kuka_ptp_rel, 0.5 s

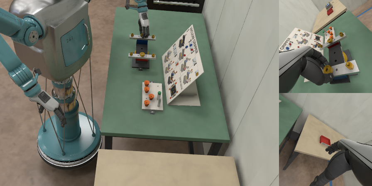R joints 9 143 -42 129 -30 5 157, 338 -455 1153, 0 0 -100, 100 0 0, 96, tips 15 -12 123, 21 106 124, 4 106 125. L joints 81 108 -106 116 -70 34 132, 300 446 1001, 0 0 -100, -79 61 0, 24, tips 16 -29 124, 21 -67 125, 4 -67 125. Torso joints 414. Base. Camera 973 -1061 2198, -27 63 -72, 88 47 8

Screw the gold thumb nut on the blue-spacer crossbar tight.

R: PTP_REL {A1 0.08, A2 -0.08, A3 -0.08, A4 -0.05, A5 -0.04, A6 0.05, A7 -0.05}
L: PTP_REL {A1 2.67, A2 -16.96, A3 1.64, A4 -20.65, A5 15.65, A6 36.65, A7 -54.24}
L: GRIP(6.3)
L: SET_thumb({thumb_x -0.8, thumb_y -5.4, thumb_z -0.9})
L: SET_index({index_x -0.3, index_y 4.3, index_z -1.5})
L: SET_middle({middle_x 0.0, middle_y 3.4, middle_z -1.9})
